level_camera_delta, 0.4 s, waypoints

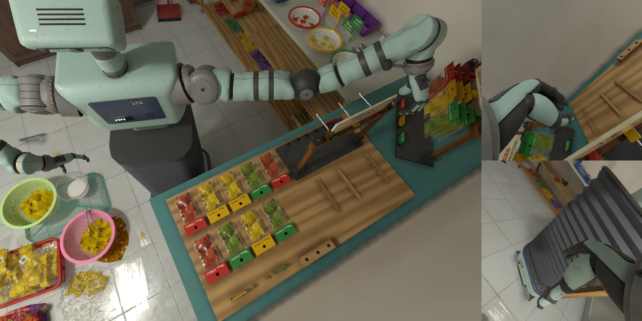R -693 1007 411, 0 100 -1, 77 1 63, 81, tips 13 -10 103, 18 89 104, 3 90 105. L 493 559 429, 1 100 8, -56 -6 82, 17, tips 13 -25 105, 18 -54 105, 4 -54 105. Base. Camera 1749, 4 91 41, 100 -4 0

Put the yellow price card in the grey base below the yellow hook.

R500500500 L457520353499503509501t500500500m500500500
